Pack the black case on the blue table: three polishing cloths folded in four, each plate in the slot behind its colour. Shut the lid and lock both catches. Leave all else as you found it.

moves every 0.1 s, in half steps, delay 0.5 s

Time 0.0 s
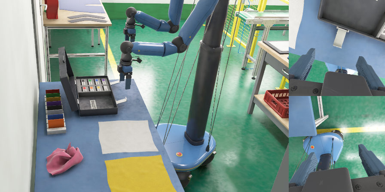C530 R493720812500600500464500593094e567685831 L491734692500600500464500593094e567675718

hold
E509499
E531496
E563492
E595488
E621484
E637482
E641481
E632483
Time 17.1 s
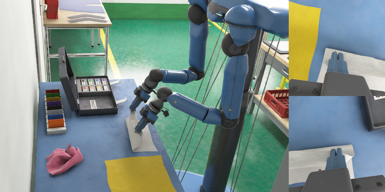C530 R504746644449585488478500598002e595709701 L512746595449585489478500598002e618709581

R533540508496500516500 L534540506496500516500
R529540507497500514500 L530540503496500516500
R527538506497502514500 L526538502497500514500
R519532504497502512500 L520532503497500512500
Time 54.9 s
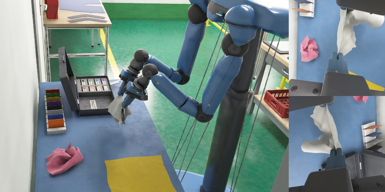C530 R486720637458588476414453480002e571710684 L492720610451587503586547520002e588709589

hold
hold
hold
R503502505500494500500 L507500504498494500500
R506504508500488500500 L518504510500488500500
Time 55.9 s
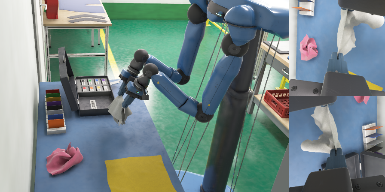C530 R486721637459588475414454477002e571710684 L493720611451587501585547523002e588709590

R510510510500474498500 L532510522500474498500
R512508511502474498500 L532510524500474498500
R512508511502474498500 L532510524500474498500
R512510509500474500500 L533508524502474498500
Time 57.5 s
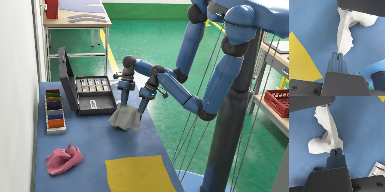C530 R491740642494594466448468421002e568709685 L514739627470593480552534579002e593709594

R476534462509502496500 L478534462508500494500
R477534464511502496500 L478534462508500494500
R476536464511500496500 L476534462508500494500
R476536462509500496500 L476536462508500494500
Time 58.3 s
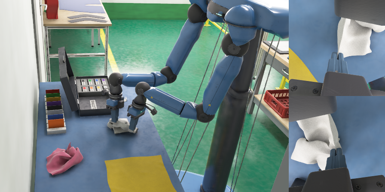C530 R481756625502599485447488416002e551703673 L504756610484599495553513584002e589709590

R486520478506500499500 L485520478505498495500
R494510488 L492510488502500498500
R498500498
hold
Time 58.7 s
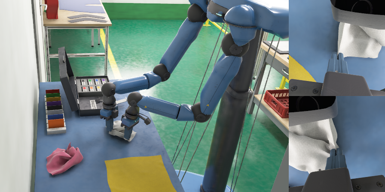C530 R475764616506600492447497415002e540696664 L498764602489599502553504584002e584708588

hold
hold
hold
hold
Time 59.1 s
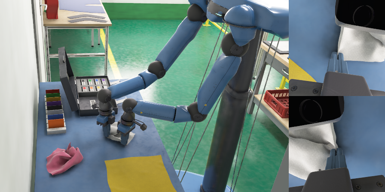C530 R473768612507600496447500415002e533689657 L496768597492600505553500585002e580707587

R500500500
hold
hold
R500500500500500500524 L502500500500500500524
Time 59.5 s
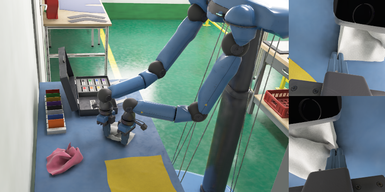C530 R473768612507600496447500415002e533690658 L496768598492600504553501585002e580707587

hold
hold
hold
hold
hold
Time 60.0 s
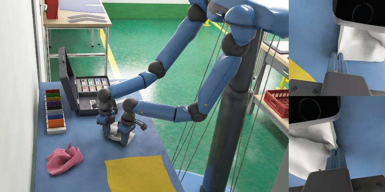C530 R473768612507600496447500415002e533690658 L496768598492600504553500585002e580707587

hold
hold
R500496500 L500498500
R498482500 L500492500
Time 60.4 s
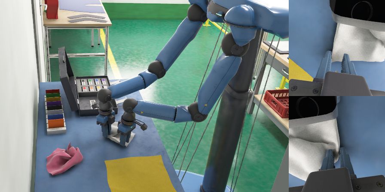C530 R473768612507600496447500415024e533689658 L496768597492600504553500585026e580707587

R498466502 L500484500
R495448505 L500474500
R494440509 L500470500
R505456530 L502470502
R519478552502500500500 L503474505500498498500
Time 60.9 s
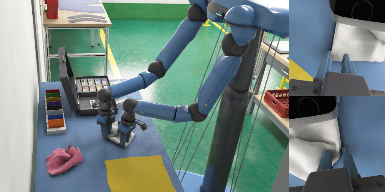C530 R473767612507600496447500415026e533689658 L496767597492600504553500585026e580707587

R525488561503500503500 L507484516498494498500
R524490565503500503500 L510494527497492495500
R526492565502500502500 L514500530497490495500
R526490565502500502500 L514502530497490495500
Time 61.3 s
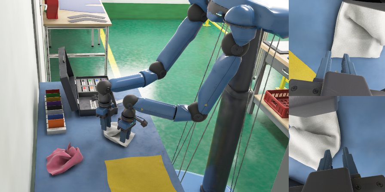C530 R471756614507600495447500415026e534691659 L496762597492600504553500585026e580707587

R526490565503500503500 L514502530499490496500
R525492563503500503500 L512500529499490496500
R525492563503500503500 L514500530497490495500
R526490564503500503500 L514502530497490495500
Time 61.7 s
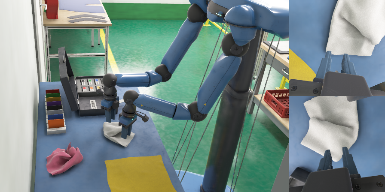C530 R477753629504600497446500416026e545700670 L498759602495600503548500588026e580707588

R529490562 L512508527
R534494559502500502500 L511514525500498498500
R541496553 L511518525
R547498544 L511516525
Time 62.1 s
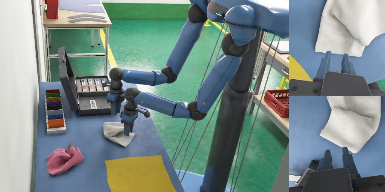C530 R483751644502600499446500416026e554705677 L501759609498600500541501591026e580706591

R543500535 L510514519
R533500526 L507510514
R517500514 L502506509
hold
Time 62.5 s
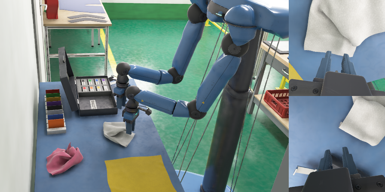C530 R489749656499600500446499416026e561708682 L503762614500600500538500592026e580706592

hold
hold
L500512502
L499526504
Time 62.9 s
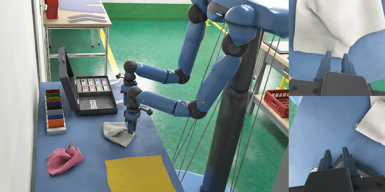C530 R498749663499600500446500416026e571710686 L505765618500600500538500592026e581707593

L499526504
L500520502
L500514500
L500508500
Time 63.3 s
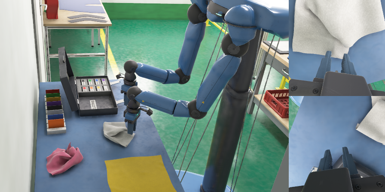C530 R498749663500600500446500416026e572710687 L504765619500600500538500592026e581707593

hold
hold
L500502498500500500496
hold
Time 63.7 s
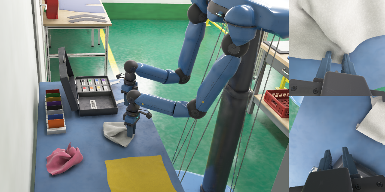C530 R498749663500600500446500416026e572710686 L504771619500600500538500592026e580706593

L502502500
L502502500500500500496
hold
L500502500500500500496
hold
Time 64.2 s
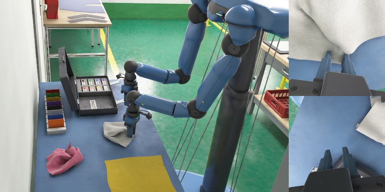C530 R498749663500600500446500416026e572710686 L504771619500600500538500592026e580706593

L500502500500500500496
hold
L502502500500500500497
hold
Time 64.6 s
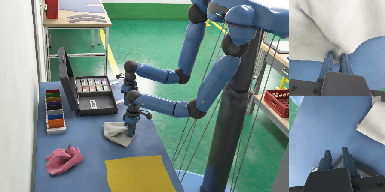C530 R498749663500600500446500416026e572710686 L504771619500600500538500592018e580706593

L500502500500500500497
hold
hold
hold
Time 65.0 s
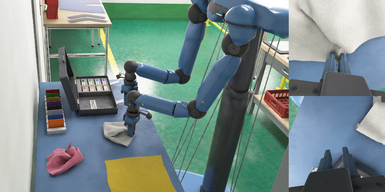C530 R498749663500600500446500416026e572710686 L504771619499600500538500592011e580706593

hold
L500502498500500500506
hold
hold
hold
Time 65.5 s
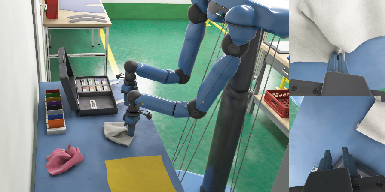C530 R498749663500600500446500416026e572710686 L504771619499600500538500592002e580706593

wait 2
L500496498
L497488493
L495478487
L494468482
L493462478
L491462477
L492468482
L494476488
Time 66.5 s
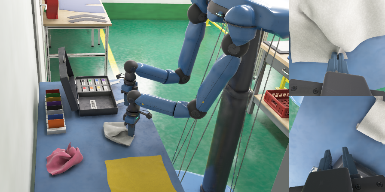C530 R498749663500600500446500416026e572710686 L504770618499600500538500592002e580707593

L497486493
hold
hold
hold
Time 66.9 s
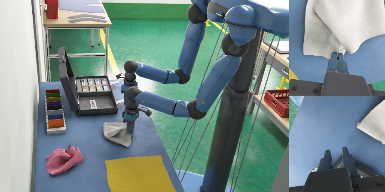C530 R498749663500600500446500416026e572710686 L502762614499600500538500592002e580706592

L500498500
L500488492500498500500
L499478479500496500500
L499468467500494500500
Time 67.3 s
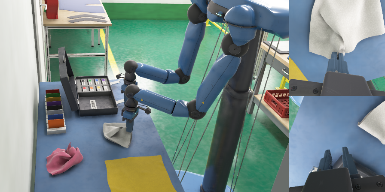C530 R498749663500600500446500416026e572710686 L502759612499600500538500592002e579706591

L499460461500492500500
L499456459500492498500
L500456457500492498500
L499464452498490500500
L499472449498488500500
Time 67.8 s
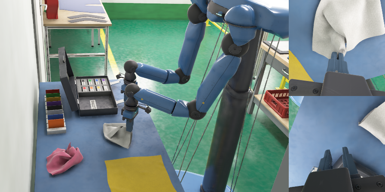C530 R498749663500600500446500416026e572710686 L501755609499600500536500593002e579706591

L500480445500486500500
L501488441500484500500
L501490441500484500500
L499488440498484500500
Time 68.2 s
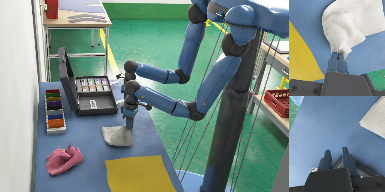C530 R498749663500600500446500416026e572710686 L501746599500600500530500595002e578706588

L500488438498484500500
L501490441500484500500
L501492453500486500500
L500492465498490500500
